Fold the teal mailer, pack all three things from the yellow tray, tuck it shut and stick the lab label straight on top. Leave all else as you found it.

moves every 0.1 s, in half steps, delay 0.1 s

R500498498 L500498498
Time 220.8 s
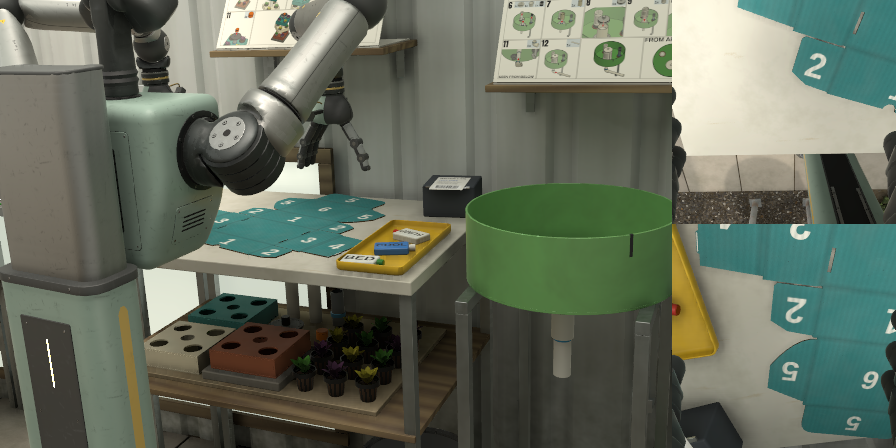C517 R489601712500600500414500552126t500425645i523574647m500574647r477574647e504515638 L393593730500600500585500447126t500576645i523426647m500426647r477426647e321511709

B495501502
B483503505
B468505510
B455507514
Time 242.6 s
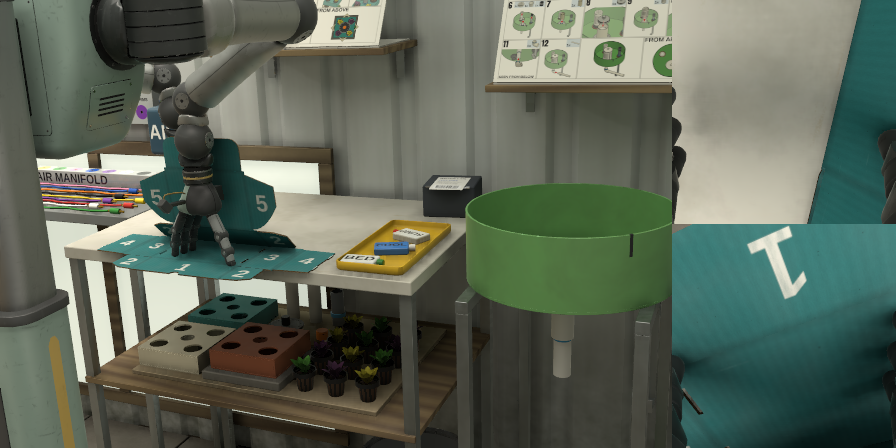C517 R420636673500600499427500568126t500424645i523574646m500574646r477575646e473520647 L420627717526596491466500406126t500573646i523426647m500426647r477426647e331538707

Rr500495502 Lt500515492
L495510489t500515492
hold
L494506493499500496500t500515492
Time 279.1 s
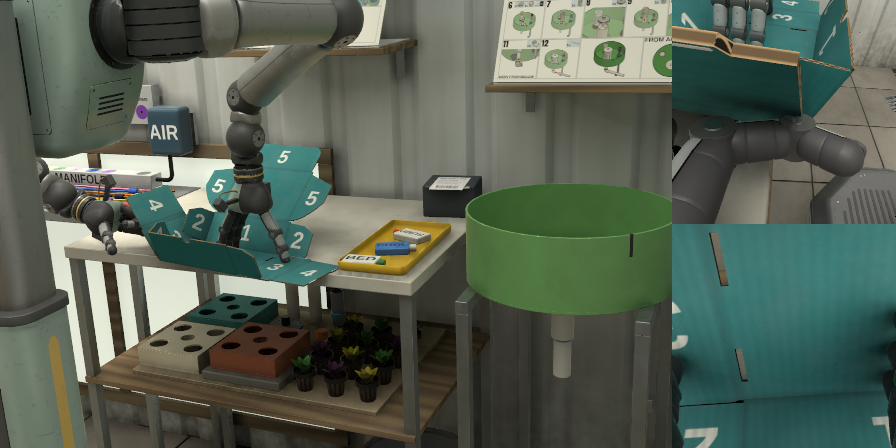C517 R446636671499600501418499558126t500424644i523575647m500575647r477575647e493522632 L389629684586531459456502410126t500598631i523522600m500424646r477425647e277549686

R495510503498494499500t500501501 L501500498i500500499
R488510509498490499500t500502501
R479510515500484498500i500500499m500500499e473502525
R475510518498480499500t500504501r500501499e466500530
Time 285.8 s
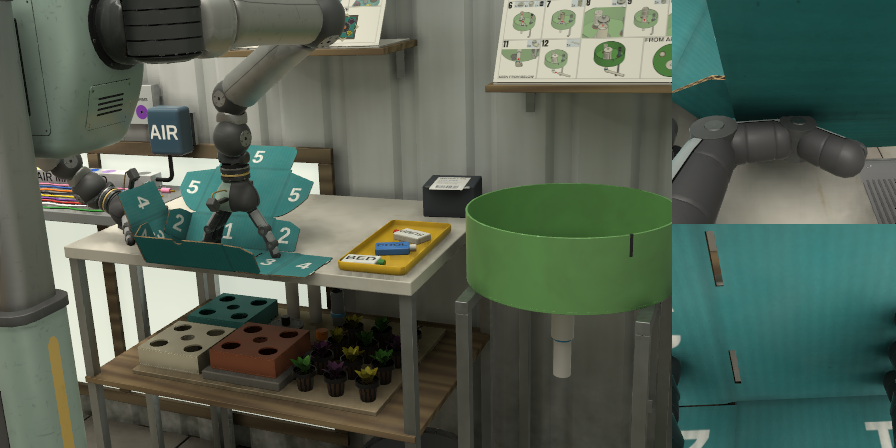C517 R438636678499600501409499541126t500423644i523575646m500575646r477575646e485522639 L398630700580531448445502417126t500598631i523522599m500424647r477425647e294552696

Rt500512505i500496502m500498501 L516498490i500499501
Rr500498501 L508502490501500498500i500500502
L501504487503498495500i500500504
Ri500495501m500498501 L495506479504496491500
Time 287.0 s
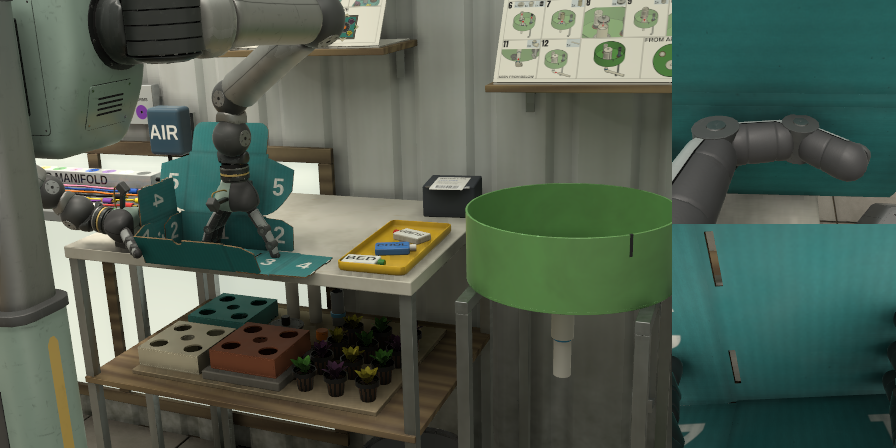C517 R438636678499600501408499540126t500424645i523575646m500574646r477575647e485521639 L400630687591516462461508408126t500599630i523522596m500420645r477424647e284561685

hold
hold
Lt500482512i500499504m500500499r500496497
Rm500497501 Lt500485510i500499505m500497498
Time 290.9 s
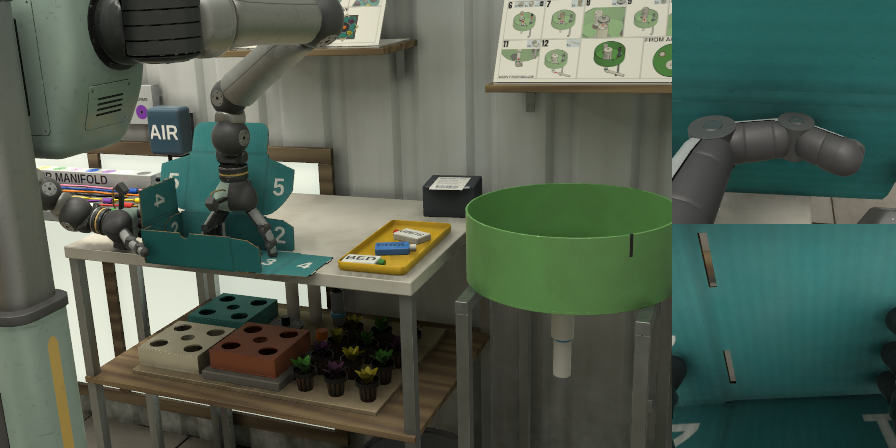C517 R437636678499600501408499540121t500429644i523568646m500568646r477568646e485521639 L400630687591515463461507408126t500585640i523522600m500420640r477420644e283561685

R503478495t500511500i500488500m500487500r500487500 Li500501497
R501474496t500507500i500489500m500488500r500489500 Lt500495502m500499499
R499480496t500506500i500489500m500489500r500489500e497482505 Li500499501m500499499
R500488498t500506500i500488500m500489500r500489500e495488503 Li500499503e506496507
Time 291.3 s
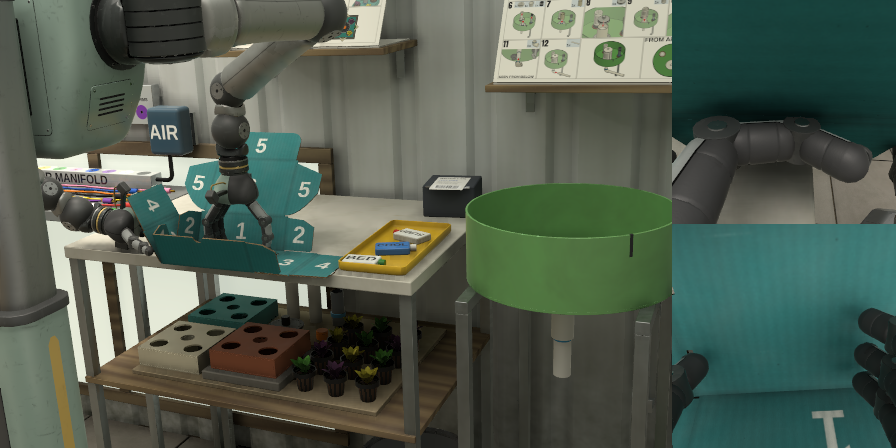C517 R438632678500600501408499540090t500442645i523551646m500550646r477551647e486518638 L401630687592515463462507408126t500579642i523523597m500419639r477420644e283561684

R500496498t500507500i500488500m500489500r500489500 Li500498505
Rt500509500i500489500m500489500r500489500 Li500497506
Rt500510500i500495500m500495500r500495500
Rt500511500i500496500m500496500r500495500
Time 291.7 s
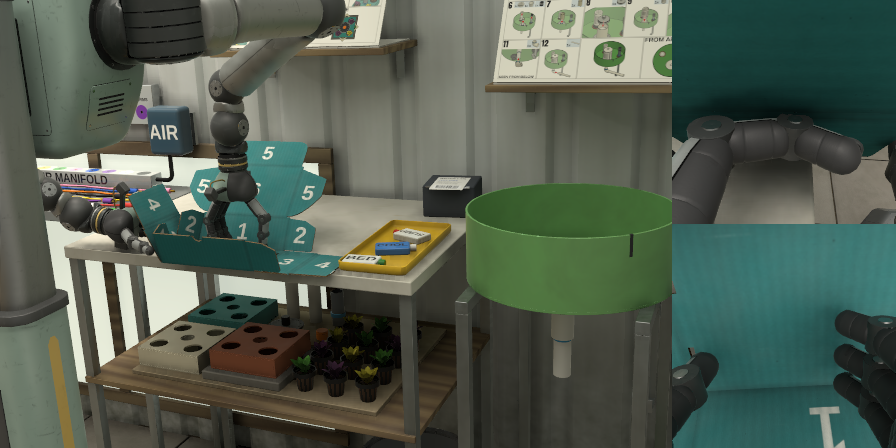C517 R438631678500600501408499540070t500450645i523538646m500538647r477538647e486517639 L401630687592515463462507408126t500578643i523520602m500419639r477420644e284560685

Rt500511500 Li500500499
Rt500499500i500499500m500499500r500499500 Li500502495
Rt500511499i500492499m500492499r500492499 Li500503493
Rt500501500i500499500m500499500r500499500 Li500503494
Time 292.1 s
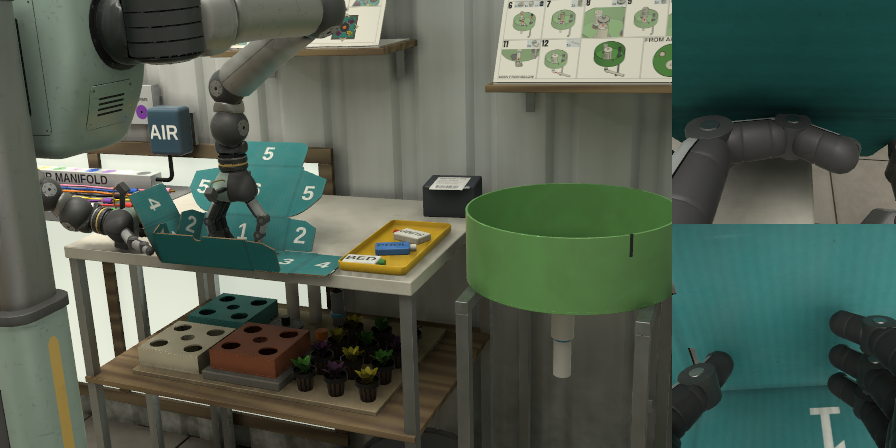C517 R438631678500600501408500540060t500458645i523535646m500535646r477535647e486517639 L401630687592515463462507408126t500578643i523521599m500419639r477420644e284560685

Rt500504500r500501500 Li500501499
Rt500501500 Li500500502
Rt500501500i500503500m500503500r500503500 Li500499503
Rt500496500i500506500m500506500r500506500 L498498499i500498504
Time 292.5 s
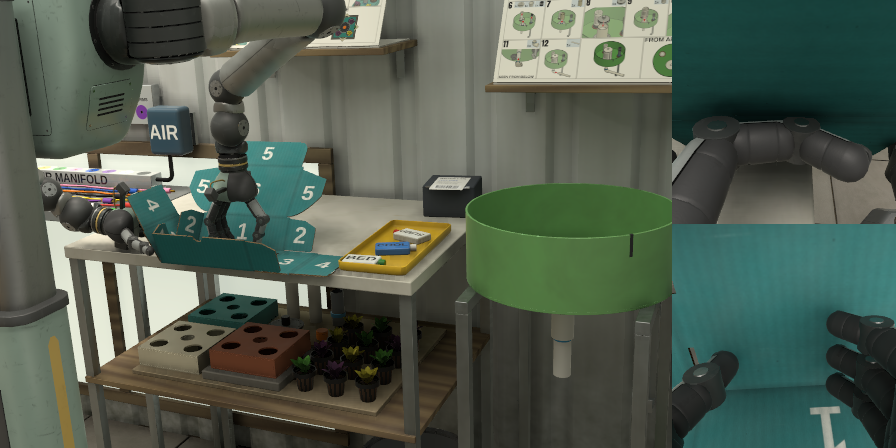C517 R438631678500600501408500540056t500461645i523535646m500535646r477535647e486517639 L401630687592515463462507408126t500578643i523523597m500419639r477420644e284560685

Rt500492500i500509500m500509500r500509500 L494498501i500497505
R500500498500502500500t500489500i500511500m500511500r500511500 L491500504i500499502
R499500496t500488500i500512500m500511500r500511500 L485500506500502502500i500500499
R501500496500502500500t500488500i500512500m500512500r500511500 L481498506i500501498
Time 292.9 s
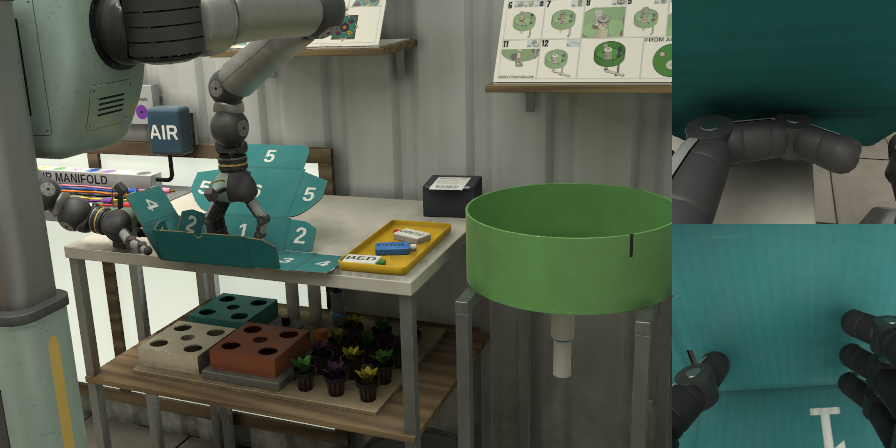C517 R438631678500600501409500540074t500453645i523545647m500545647r477545647e486517639 L399630688592516463462507408126t500578643i523521601m500419639r477420644e283560685

R501500496500504500500t500488500i500511500m500512500r500512500 L483496508500502500500
R499500494t500487500i500511500m500512500r500512500 L483498508
R499500494500504500500t500489500i500511500m500511500r500512500 L483498506500502500500
Rt500487500i500511500m500511500r500511500 L483498506500502500500
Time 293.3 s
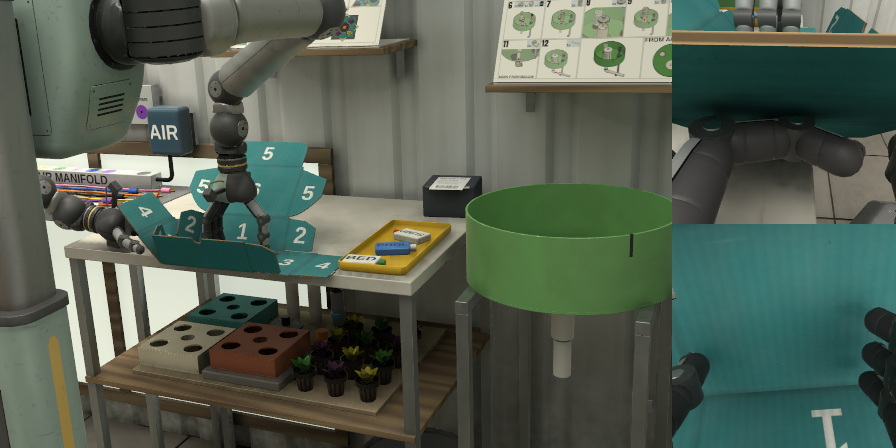C517 R437632677500600501409500542103t500440645i523560647m500560647r477560647e486518639 L395630690591516462461507408126t500578643i523521600m500419639r477420644e282558685

R501500496t500488500i500509500m500509500r500511500 L485498508
R501500496500502500500t500490500i500508500m500508500r500508500 L487498505500502500500
Ri500506500m500505500 L492498502
R501502498i500503500
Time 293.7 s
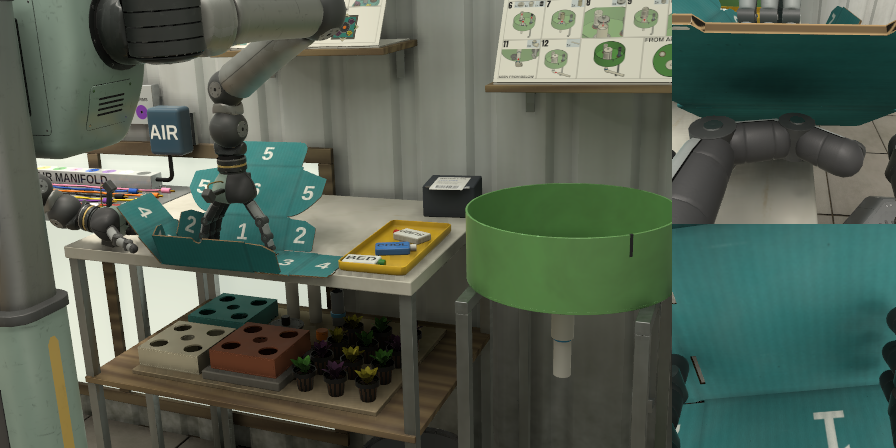C517 R437632677500600500410500544126t500426645i523572647m500573647r477573647e486518639 L392630692591516461459507409126t500578643i523521599m500419639r477420644e281557685

R501508498 L500500498
R500514498
R500518498
R501520498
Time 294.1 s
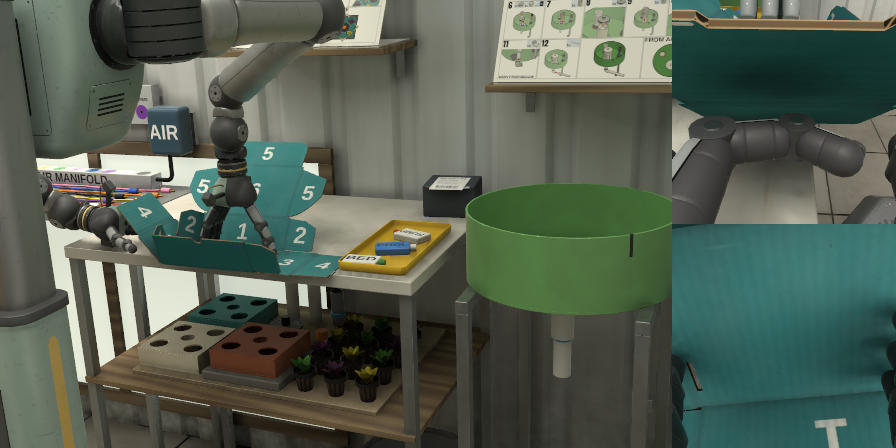C517 R437635677500600500410500544126t500424645i523574647m500574647r477574647e485520639 L391630692591516461459507409126t500578643i523521599m500419639r477420644e281557685

R501522498
R501518498
R501518496t500501500
hold
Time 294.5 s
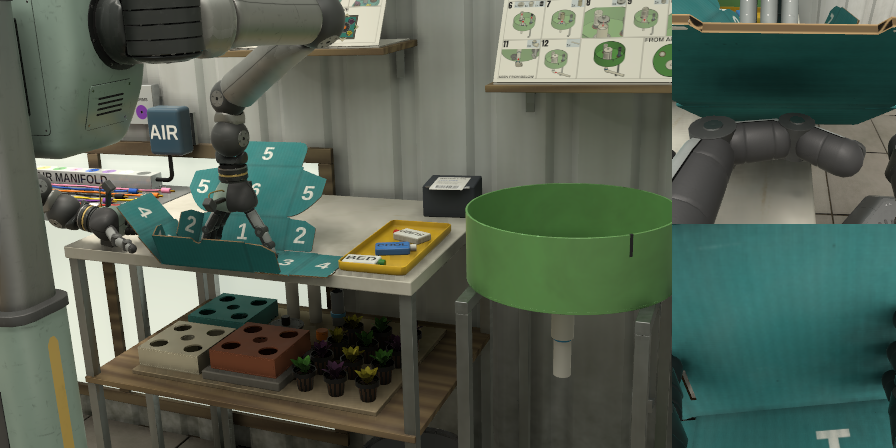C517 R437636677499600501410499544126t500423645i523574646m500574647r477574647e485522639 L391630691591516461459507409126t500578643i523521599m500419639r477420644e281557685

hold
R501518496
Rt500503501
Lt500497502m500503503r500506502
Rt500504501 Lt500503499r500503501
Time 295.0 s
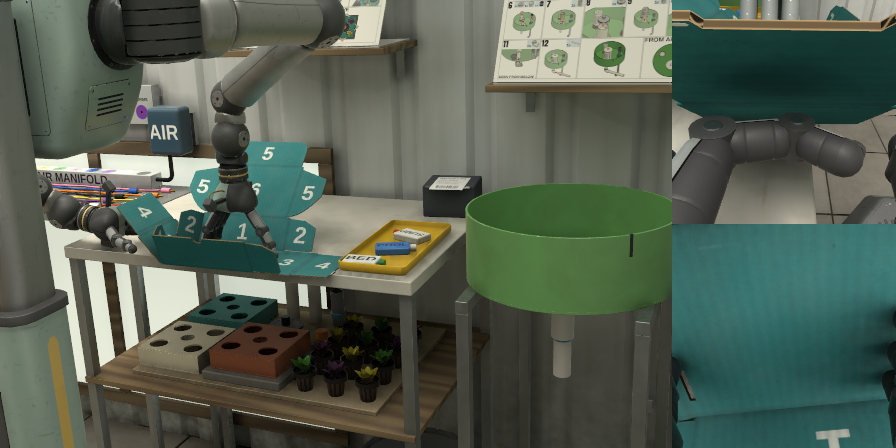C517 R437636677499600501410498544126t500423644i523574646m500574647r477574647e486522638 L391630692591516461459507409126t500578643i523521599m500419639r477421644e281557685

Rt500504502 Lt500510495m500503503r500503501
Lt500513493m500504503r500503501
Rt500505502 Lt500511493m500505503
Rt500505502 Lt500509494m500506503r500503500
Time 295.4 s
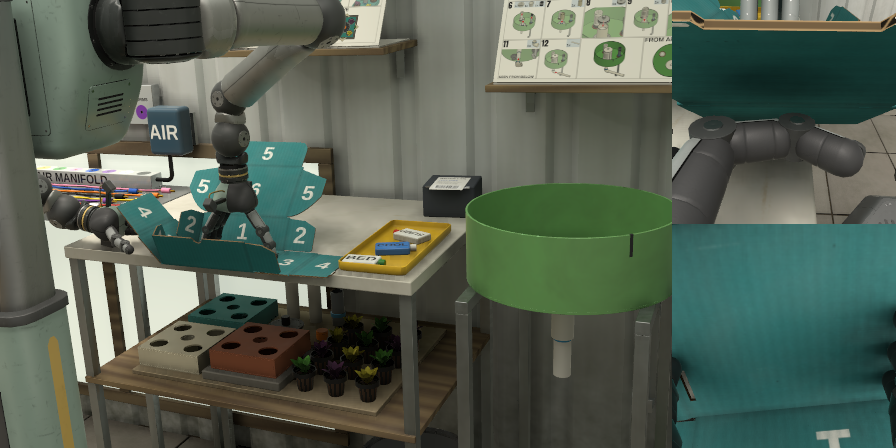C517 R437636677499600501410498544126t500423644i523574646m500574647r477574647e486522638 L391630692591516461459507409126t500588638i523521599m500424643r477426646e281557685

Rm500499500 Lm500506503r500502500
Rt500505503i500499501r500499500 Lt500503498m500505503r500503500
Lt500502499r500504501
Rt500506503i500498501 Lm500502501
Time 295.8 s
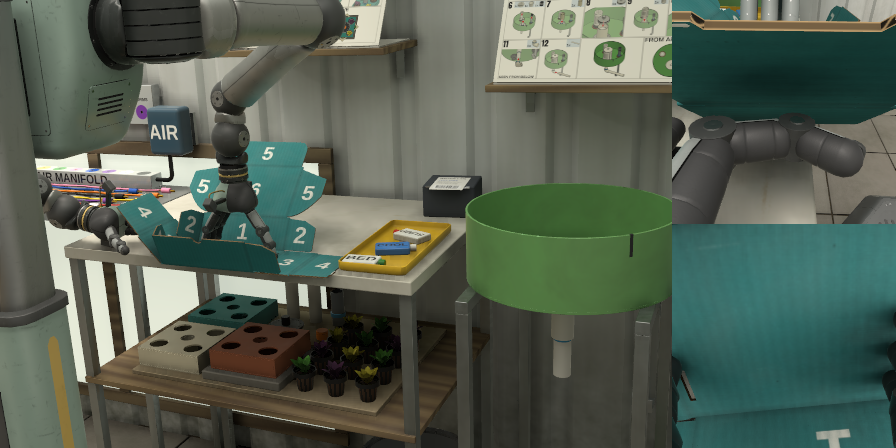C517 R437636677499600501410499544126t500423644i523574647m500574646r477574646e486522639 L391630692591516461459507409126t500593634i523521599m500430646r477430646e281557685

Lt500502499r500504500
Lt500503498r500503500
Rt500507503m500499501 Lt500503498r500502500
L500498500t500504497
R500514498 L495498505500500502500
R496510499 L490496511501500504500t500501499
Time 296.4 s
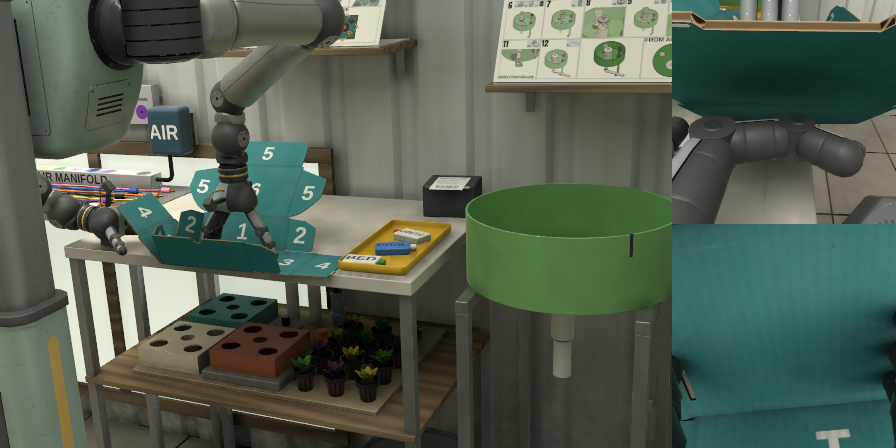C517 R437636677499600501410499544126t500423645i523574647m500574646r477574646e485522639 L391630692591516461459507409126t500597632i523521599m500431647r477434647e281557685

R482510504500502500500 L479496515501500506500
R469510509500504500500t500507502 L471496517502500508500
R460510511500504498500i500499500 L467494510503500514500
R458510512500504498500 L470494497504500518500
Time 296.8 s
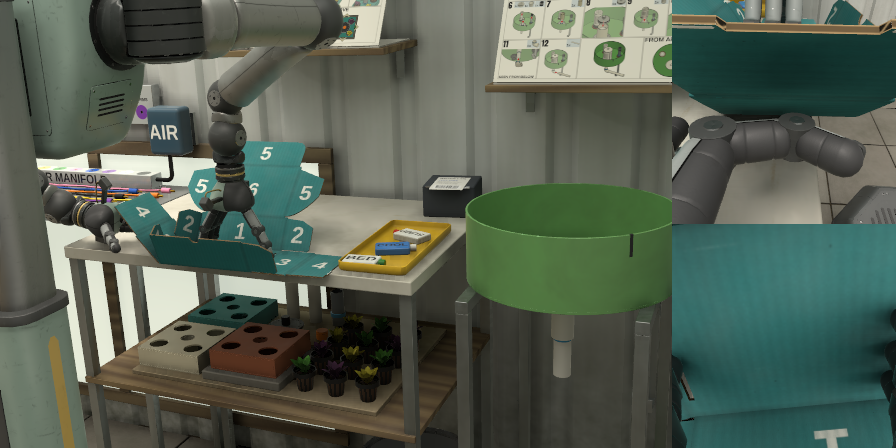C517 R435636678499600501411499545126t500423645i523573647m500573647r477573647e483522640 L387630695590520461459506409126t500598631i523521599m500431647r477434647e279554686

R467510508r500501500e464508523 L478494476503502514500
R478510503m500501500 L486494464502502508500
R491514498i500500499 L492496467501502506500
R497518497i500500499 L497498476
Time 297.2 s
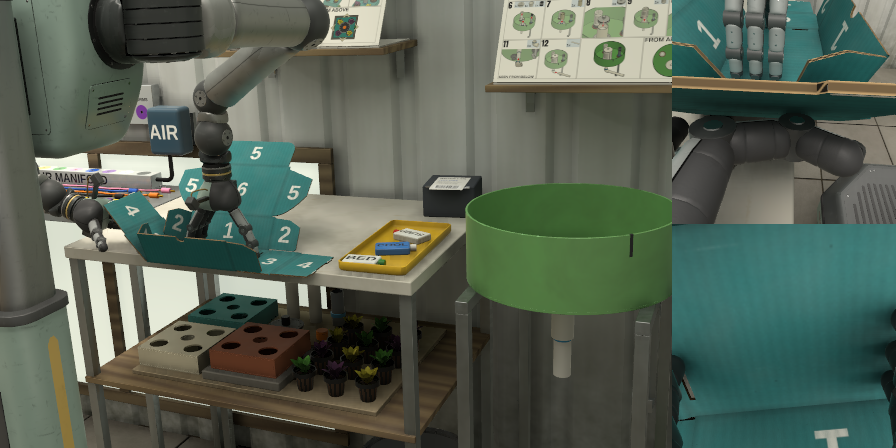C517 R428636681499600501412499547126t500425645i523573647m500573647r477574647e478523644 L382629692587530461458504409126t500598631i523521599m500431647r477434647e274548685

R499520496t500506503i500500501
Ri500500501 L501500496
Rm500500499
hold
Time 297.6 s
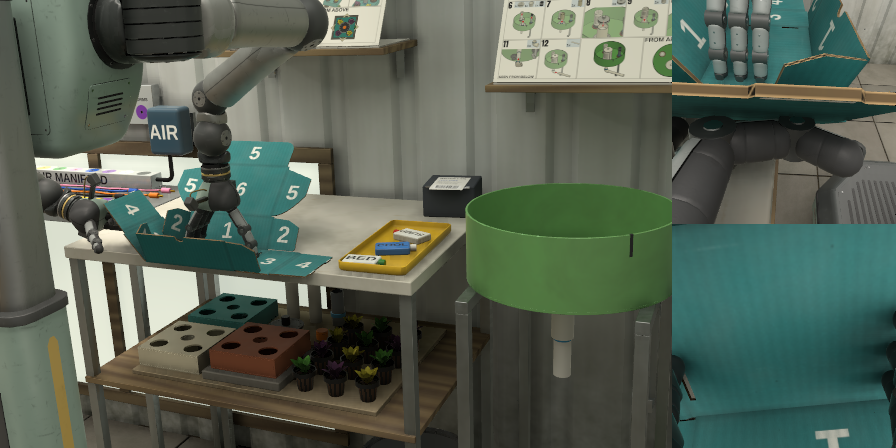C517 R428636681499600501412499547126t500425645i523574646m500574647r477574647e478523644 L381629689587531461458504410126t500598631i523521599m500431647r477434647e273547684

Rr500501500
L507500496
Rt500506502 L517500494
L531500491499500502500
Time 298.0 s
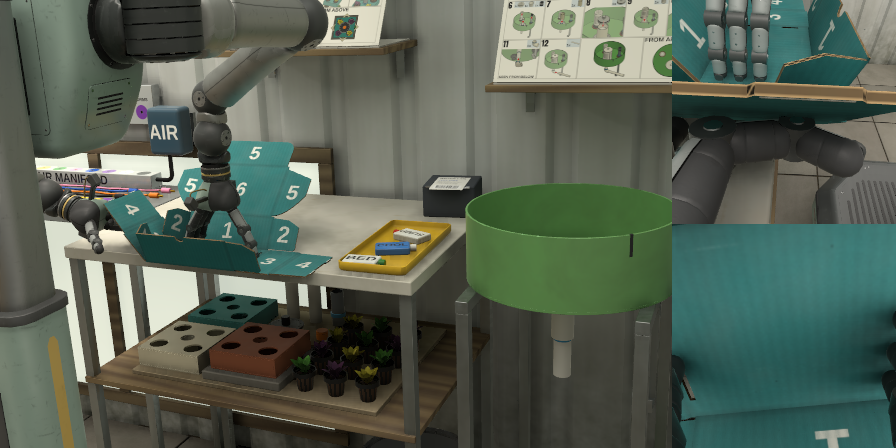C517 R428636681500600501412499547126t500425645i523574646m500574646r477574647e478523644 L382629688587531461457504410126t500598631i523521599m500431647r477434647e273548684

L542500494497502503500
Rm500500501 L544500512498504500500m500501500
L541502534498506500500
Ri500499501 L535502553500508500500e553506535
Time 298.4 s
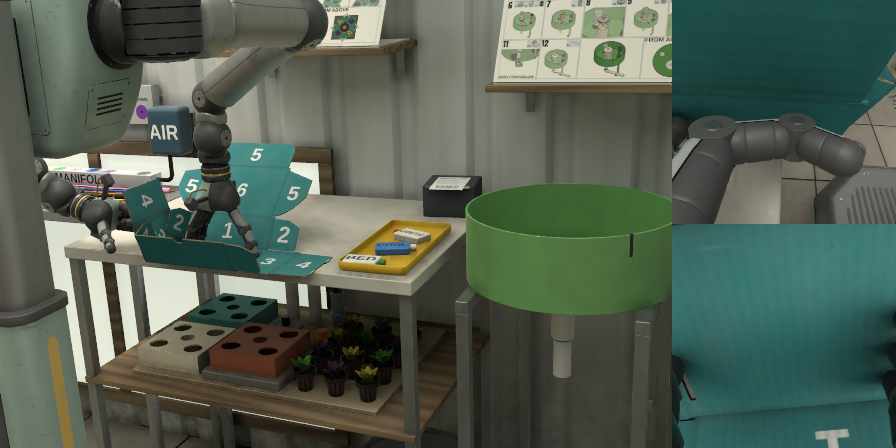C517 R428636681499600501412499547126t500425645i523574646m500574646r477574647e478523644 L389629688586531459456502410126t500598631i523521599m500431647r477434647e277551687

Rt500505503 L532502558500510500500
L529500555500514500500m500499500
L528500543500516500500t500501499
Ri500499500 L530498522500512502500
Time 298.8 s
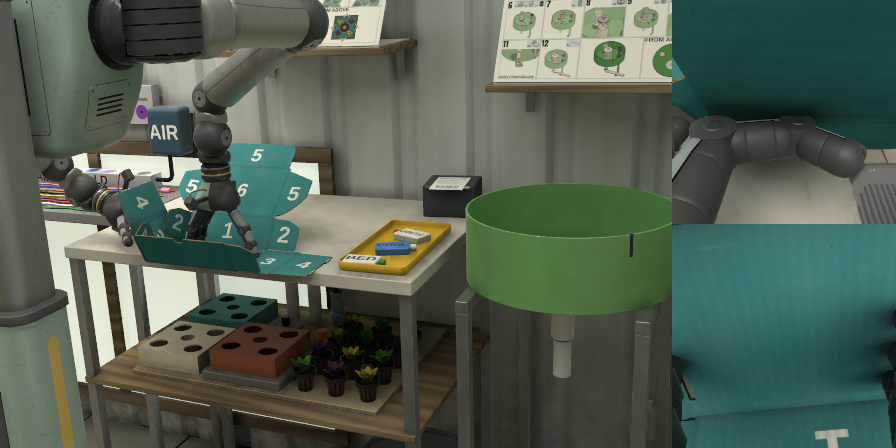C517 R428636681499600501412499547126t500424645i523574647m500574647r477574647e478523644 L396630700582531452449502414126t500598631i523522599m500432647r477434647e290552694

Rr500501499 L531498499500508502500
Rt500506502 L522500489
Rt500506501 L514500491502502500500i500500501
L506502488503500497500
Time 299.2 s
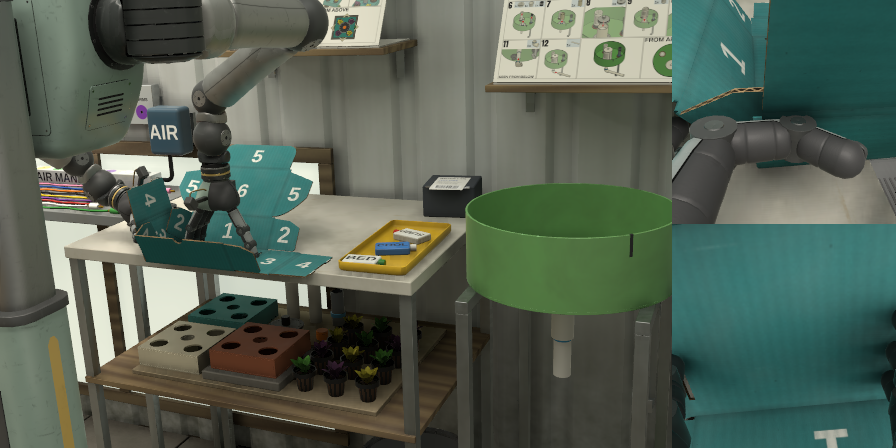C517 R428636681500600501412499547126t500425645i523574647m500574647r477574646e478523644 L401630701579531447443502418126t500599630i523522599m500431647r477434647e299553697

L500504484503498493500
R499518494 L494506473504494489500i500500501
Rt500505502 L489506463505492485500
L490504457502488483500
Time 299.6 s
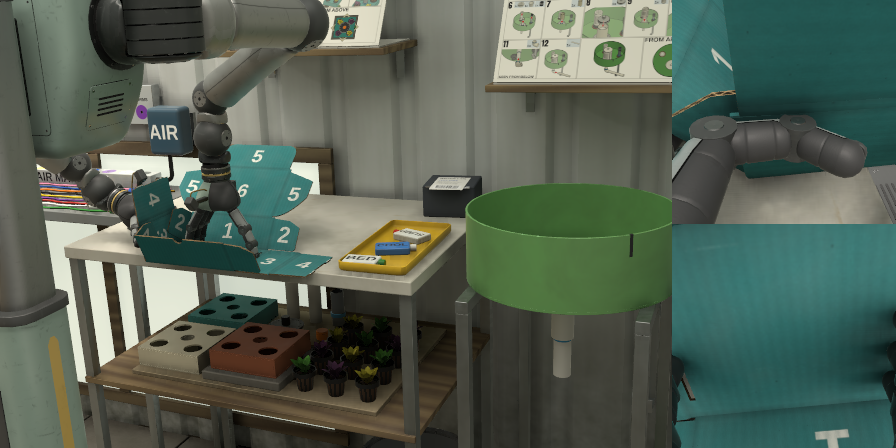C517 R428636681499600501412499547126t500425644i523574646m500574647r477574646e478523644 L401631697582527449446508416126t500599630i523522599m500430646r477434647e293556694

L493502452499486486500m500502500
Rt500505503 L498500457495484489500m500504501
L503500467494482491500i500499500m500507502
L503500479497484495500m500509503r500503500
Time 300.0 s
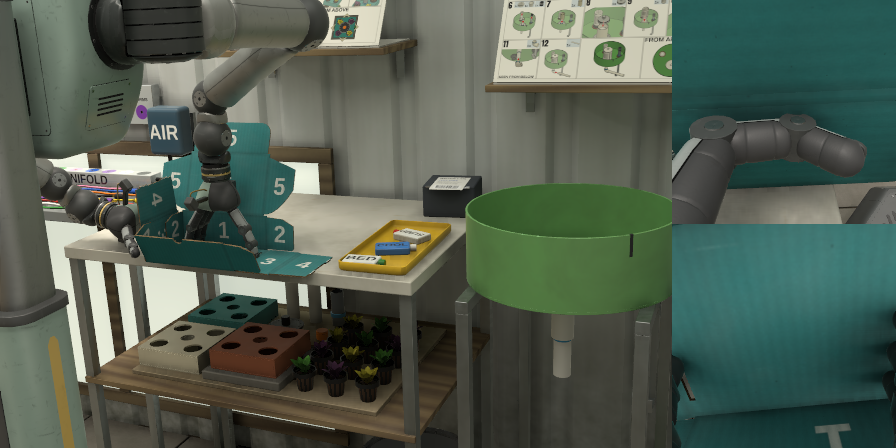C517 R428636681499600501412499547126t500424644i523574646m500574647r477574646e478523644 L400631690589519457455511411126t500599630i523522600m500428646r477432646e287559688

Rr500500501 L503500485498490499500i500499499r500506501
L504500489t500499501r500509502
hold
hold
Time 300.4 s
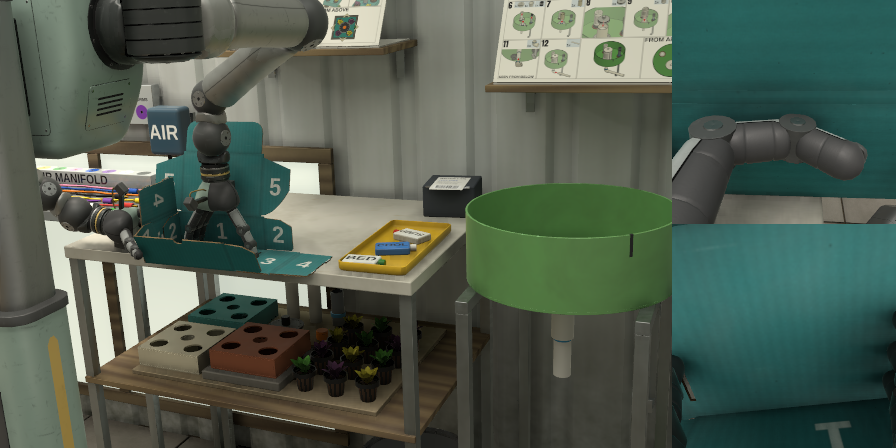C517 R428636681499600501411499545126t500424645i523574646m500574647r477575647e478523644 L400631688592516465463511408126t500600629i523521598m500429646r477432646e283561684

Lt500484511i500501503m500503502r500503502
Lm500504502r500505503
Rm500499500 Lm500507502
Li500501501m500511503r500510502
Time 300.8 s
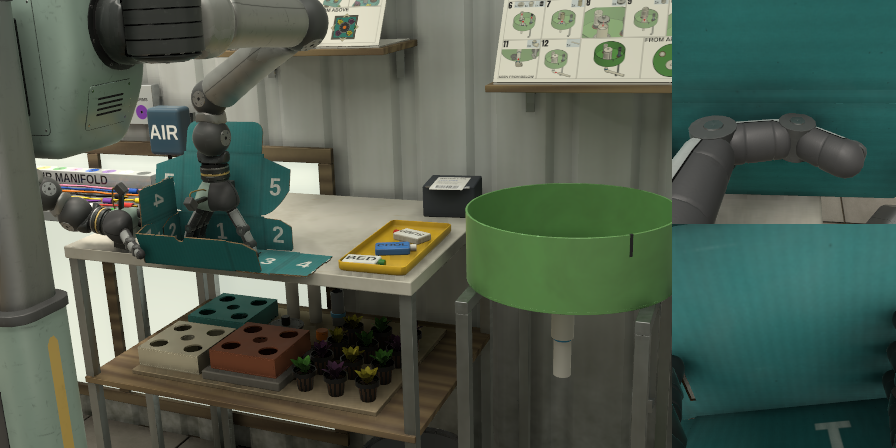C517 R428636681499600501411499545126t500424645i523574646m500574647r477574647e478523644 L400631688592516464462511408126t500591636i523522600m500427646r477431646e283561684

Rt500506502i500499501 Lm500511503r500509502
Rr500499500 L506500490500498500500i500500499m500511503
Li500499498m500511503r500509502
hold
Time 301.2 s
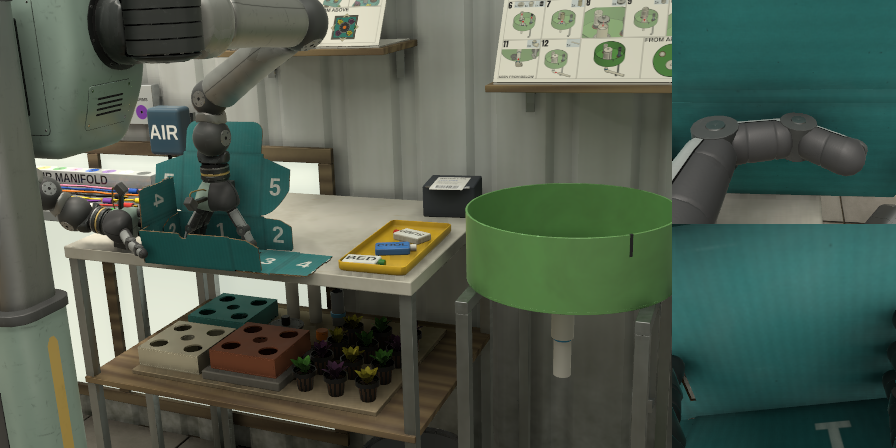C517 R428636681499600501411499545126t500424645i523574647m500574646r477575647e478523644 L400631688592516464462511408126t500590637i523522600m500429646r477432646e283561684

Rr500499500 Li500499500m500502501r500504500
hold
Lr500505501
Li500500501m500505502r500509502
Lt500495503r500512503
L504500491i500501501r500514503
Ri500498500r500498500 L502500489r500514503
Rr500498501 Lm500504501r500515503
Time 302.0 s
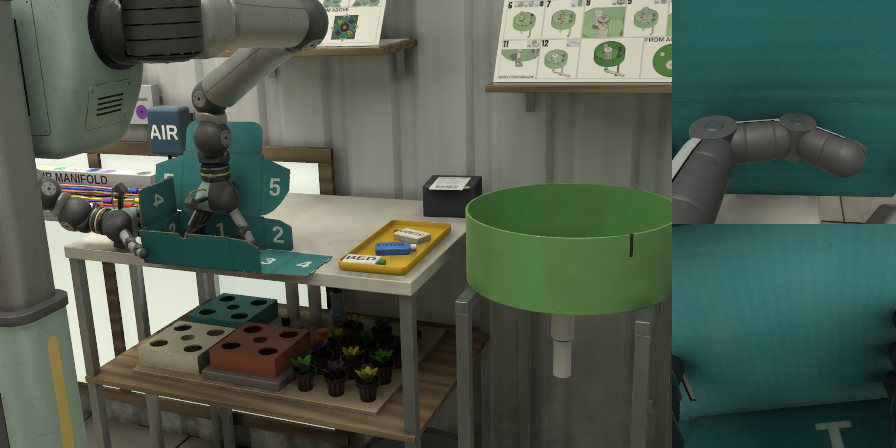C517 R428636681499600501411499545126t500424645i523574647m500574646r477575646e478523644 L400631688592516464462511408126t500589637i523522599m500427645r477431646e283561684

hold
hold
Lt500480508i500499499m500502501
Ri500498501 Lt500475510
Lt500470511i500498499
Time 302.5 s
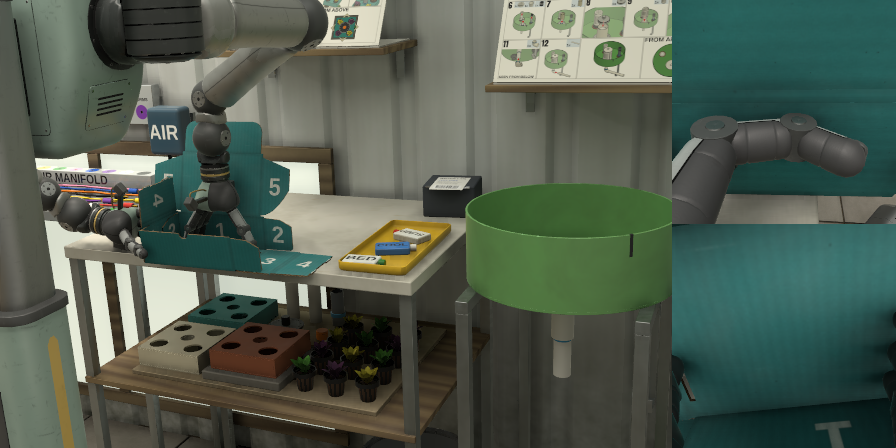C517 R428636681499600501411499545126t500424645i523574646m500574646r477575646e478523644 L400631688592516464462511408126t500587638i523522599m500427645r477431645e283561684

Rr500497501 Lt500470509i500499500
Rm500498501 Lt500470508m500505502
Lt500470508i500501501r500517505
Ri500498502
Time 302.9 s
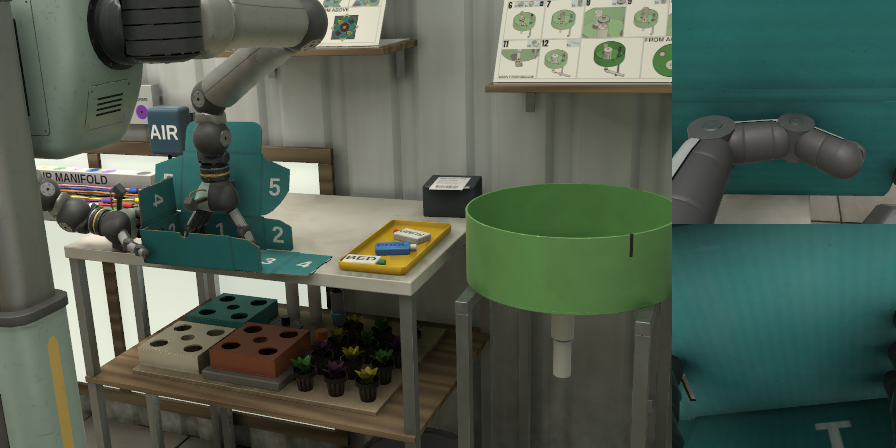C517 R428636681499600501411499545126t500424645i523574646m500574646r477574646e478523644 L399631686592516463461510408126t500578641i523521599m500420642r477425643e283561684

Rt500506503r500497502
hold
Ri500498501
Lr500514505
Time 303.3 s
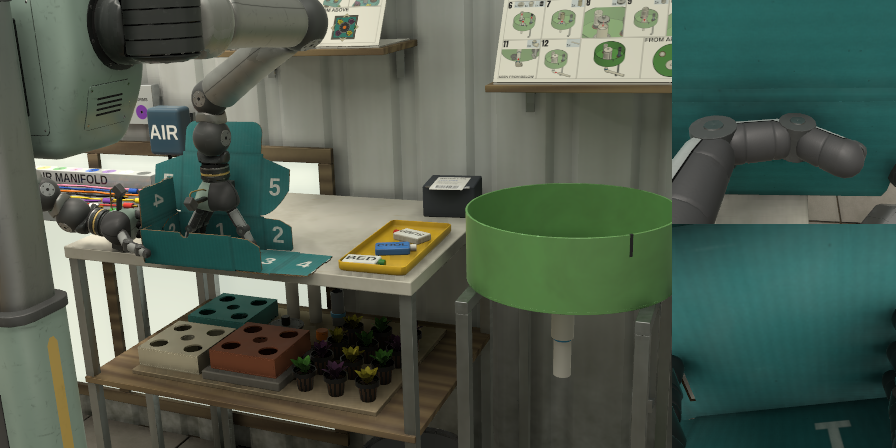C517 R428636681499600501411499545126t500424645i523574647m500574646r477574647e478523644 L399631686592516463461510408126t500577642i523522599m500419642r477424643e283561684

Li500501500m500509504
Rt500505501i500497500m500497501r500497500 Lr500515505
R503516497t500506500i500495500m500494500r500494500 Lt500475507m500510504r500516505
R503510497t500509500i500491500m500491500r500491500
R503498495t500513500i500488500m500488500r500488500
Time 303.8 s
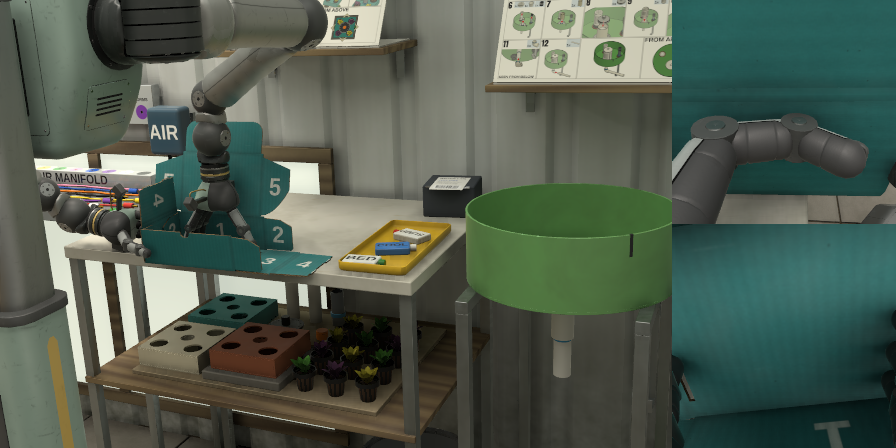C517 R428636681499600501411499545126t500424644i523573646m500573646r477573646e478523644 L399631686592516463461510408126t500576642i523522599m500418641r477423643e283561684

R503486495t500514502i500487501m500487501r500487501
R501480496t500498500i500488500m500488500r500488500
R499476496t500493500i500489500m500489500r500489500 Li500499500m500512505r500518506
R499484496i500489500m500489500r500489500 Lt500477506
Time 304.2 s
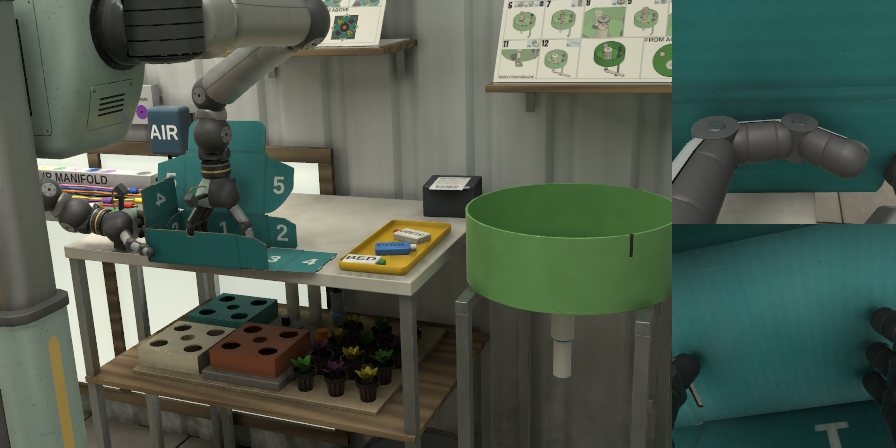C517 R428634681499600501411499546107t500434645i523559647m500559646r477559647e479522644 L400631687592516464462510408126t500574643i523522599m500417640r477421642e283561684

Ri500489500m500489500r500489500 Lm500509504r500517505
Ri500489500m500488500r500488500 Lm500501500r500505501
Ri500488500m500488500r500488500 Lm500499500
Rt500510502i500498500m500497500r500498500 Lm500499500
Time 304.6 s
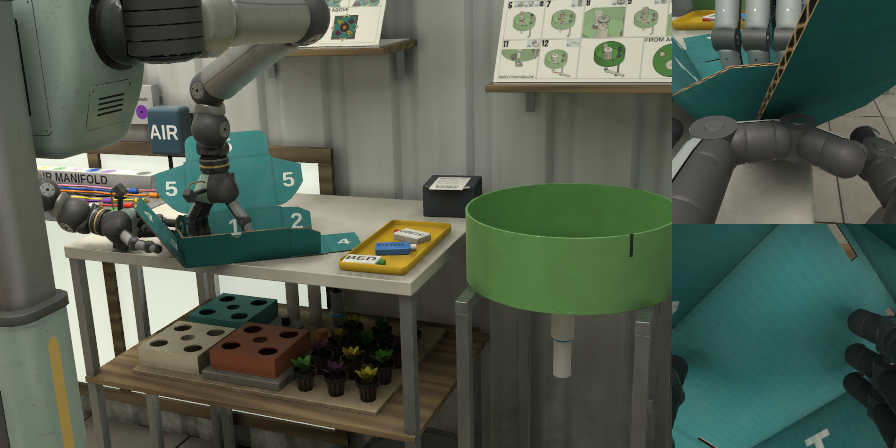C517 R428632681500600501412500547101t500427644i523546647m500545646r477545646e479521643 L400631687592516465463511408107t500553649i523522599m500428645r477439648e282561684

Rt500527503i500493500m500493500r500493500
Rt500509500i500498500m500498500r500498500 Lt500499500
Rt500505498i500495500m500497500r500496500
Rt500502498
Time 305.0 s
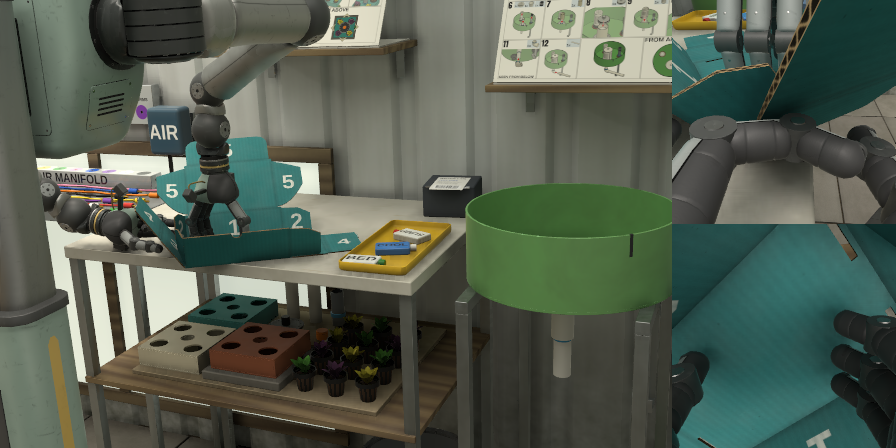C517 R428632681500600500412500547077t500442647i523539647m500537646r477538647e479521643 L400631687592516465463511408107t500552649i523522599m500427645r477439648e282561684

Rt500507499i500498500
Rt500509500m500499500
Rt500511500
Rt500512500
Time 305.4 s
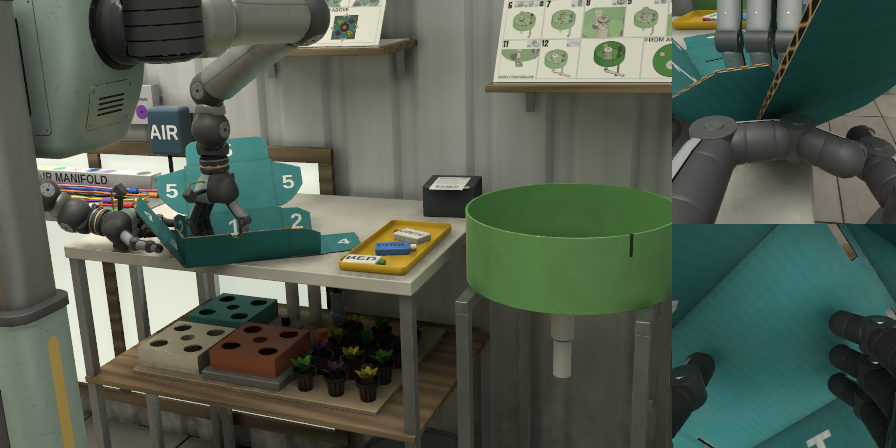C517 R428632681500600500412500547073t500446645i523536647m500537646r477537647e479521643 L400631687592516465463511408107t500551649i523522599m500427645r477439648e282561683

Rt500512500
Ri500495500m500495500r500495500
Rt500518497i500489498m500489498r500489498
Rt500499500i500505500m500505500r500505500 L500498498
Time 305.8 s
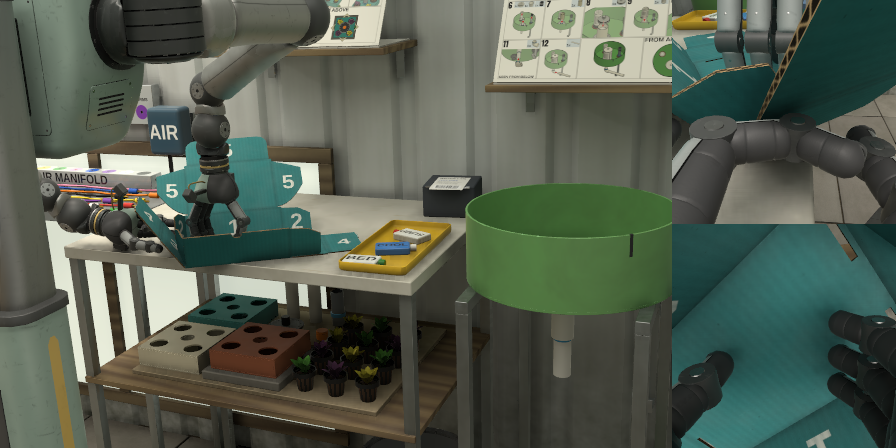C517 R428632681500600500412500547059t500459645i523535647m500535646r477536647e479521643 L400631687592516465463511408107t500551649i523522599m500427645r477439648e282561683

R504498499500498500500t500492500i500512500m500512500r500512500 L493498506
R508498500500494500500t500485501i500516501m500516501r500516501 L482498512
R517496502500488500500t500486500i500514500m500514500r500513500 L466498520e493486506
R523494503500484500500t500487500i500512500m500512500r500512500 L448498524
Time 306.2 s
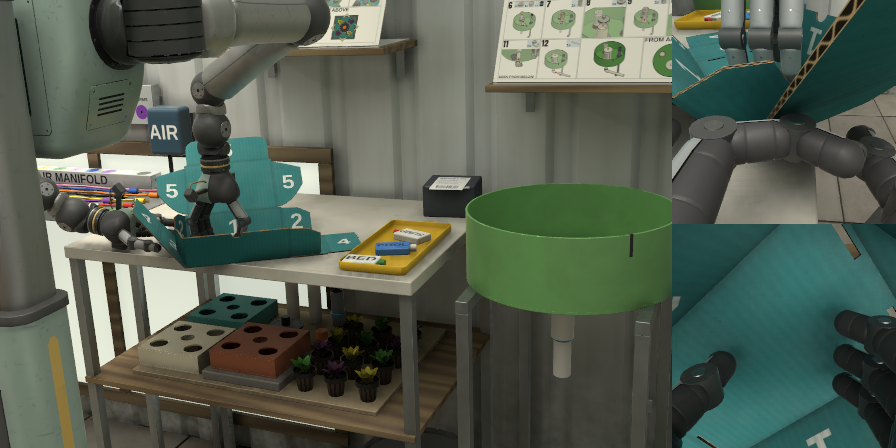C517 R429632681500600500411500545067t500457645i523542647m500542646r477542647e479520643 L398631689592516465463511408107t500551649i523522599m500427645r477439648e282561683

R526496506500480500500t500487500i500512500m500512500r500512500 L433496520501502504500
R528496508500478500500t500487500i500511500m500511500r500512500 L423492512500502510500
R528496508500478502500t500487500i500511500m500511500r500512500 L415482505502502518500
R528496506500478502500t500489500i500511500m500511500r500511500 L411474498503504524500
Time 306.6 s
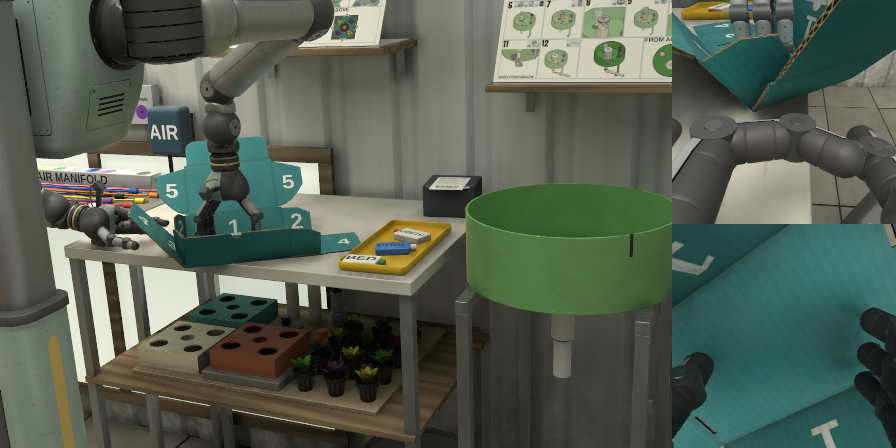C517 R434632682500600500405500531097t500442645i523557647m500557647r477557647e481518642 L384630693591519464462509408107t500551649i523522599m500427645r477439648e275554683

R528498506500478500500t500489500i500511500m500511500r500510500e504488499 L411468490502506526500
R526500506500478500500t500489500i500510500m500510500r500508500e500488500 L418460484502506524500
R525502509502478500500r500506500 L427450478501504522500
R522506507502480500500 L437444476501504520500
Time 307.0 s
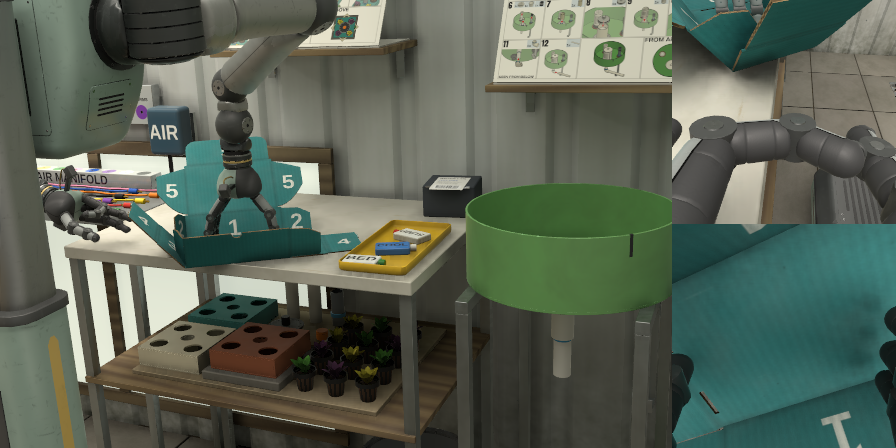C517 R440631684499600500401499515125t500428646i523572647m500571647r477571647e482516641 L365624693585536462458504409107t500551649i523522599m500427645r477439648e263538679

R517506502500486500500 L456452479502504516500
R510506500500492500500 L476468485500504510500
R506506501 L489482490
R502508500 L497494497
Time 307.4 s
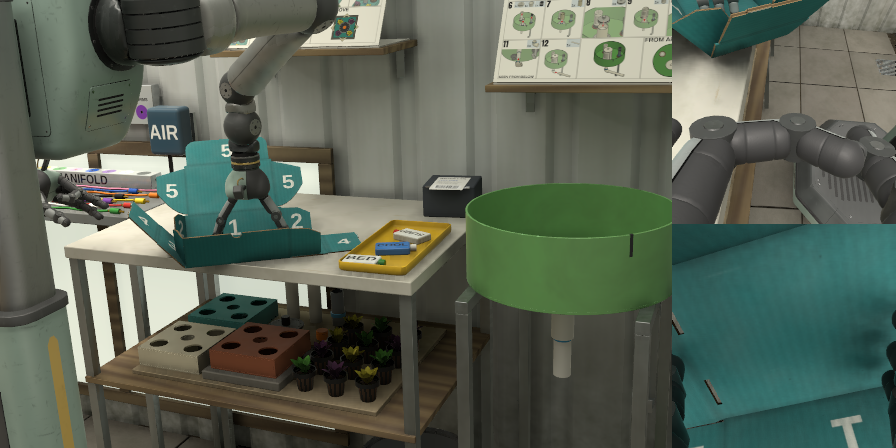C517 R443633686499600500400499504126t500424645i523574647m500574647r477574647e483516641 L354615689579547461456500410107t500551649i523522599m500427645r477439648e255527673

R500514498 L501498498500500500500
R499520496 L501500498
R501516496
R500510498
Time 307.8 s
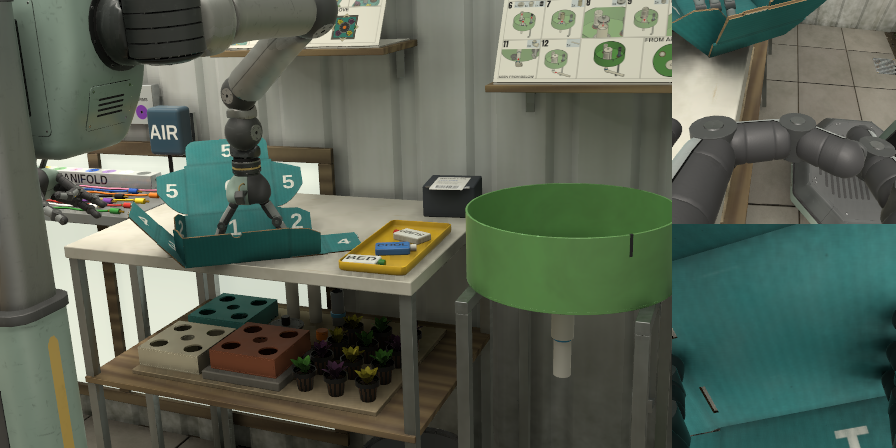C517 R443636686500600500400500503126t500424645i523574647m500574647r477574647e482518641 L354615688579547461456500410107t500551649i523522599m500427645r477439648e255527672

R495510497500504500500t500501500
R487510499500508500500
R477510497500514500500t500502500
R470510495500518498500i500500499
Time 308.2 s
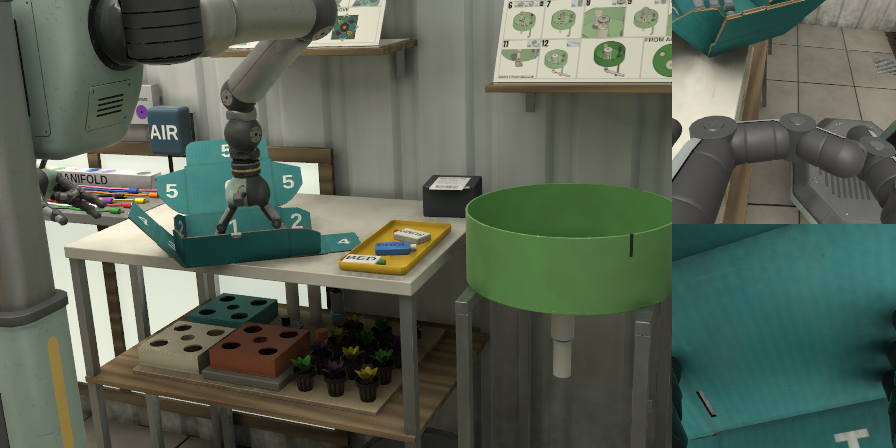C517 R442636686499600501400499506126t500422644i523574647m500574647r477574647e482519641 L354615688579547461456500410107t500551649i523522599m500427645r477439648e255527672

R471508488500522498500t500504501
R474508487500524498500t500504501
R478508485500524498500t500504501
R479508482498524499500t500504502e487508507
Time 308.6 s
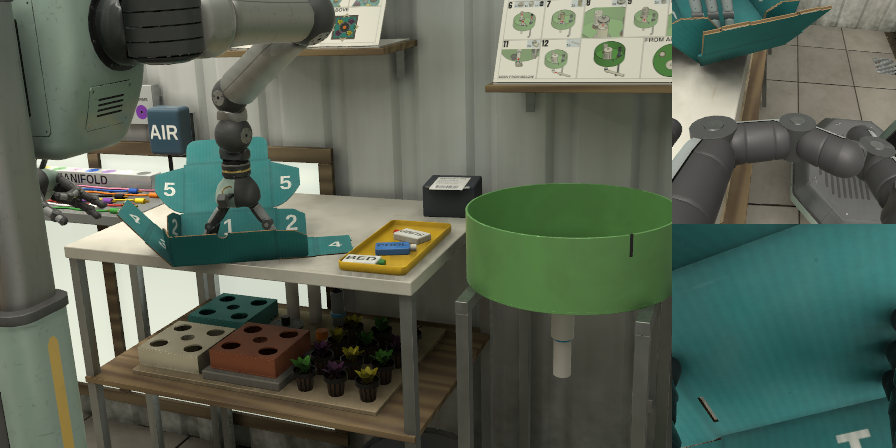C517 R437636685499600501402499520126t500423644i523573646m500573647r477574647e481521642 L354615688579547461456500410107t500551649i523522599m500427645r477439648e255527672

R481510482498524499500m500501499
R480510484500522498500i500502500r500499500
R479510482500522498500
R481508482498524499500t500504502r500500499
